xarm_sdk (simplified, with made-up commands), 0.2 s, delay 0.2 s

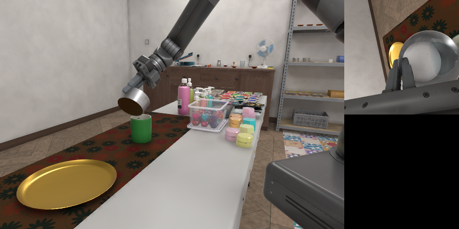R 571 415 904, -13 76 -63, 52 -49 -70, 6. Camera -191 545 1025, 90 -34 -26, -35 -93 1
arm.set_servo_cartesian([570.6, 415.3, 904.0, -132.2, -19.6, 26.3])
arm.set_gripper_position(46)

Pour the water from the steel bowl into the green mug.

arm.set_servo_cartesian([580.3, 406.6, 908.7, -123.5, -16.3, 23.6])
arm.set_gripper_position(0)
